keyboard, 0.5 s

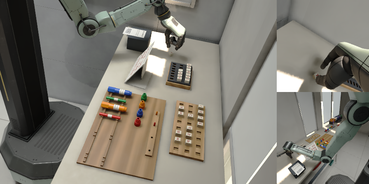R 264 744 1204, 0 100 1, 93 0 -37, 12, tips 20 35 149, 21 78 150, 8 53 90, -13 48 80. Base. Camera 805, 8 67 74, 99 -11 0

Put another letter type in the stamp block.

> a1 f6 e36
